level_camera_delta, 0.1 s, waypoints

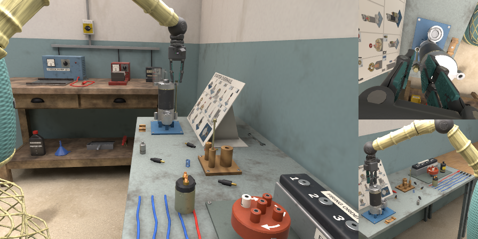R -9 144 1176, 0 100 0, -100 0 -5, 24. Base. Camera 392, 1 29 96, 100 -3 0

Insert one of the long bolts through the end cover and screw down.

R510501504500406500506 B500500500
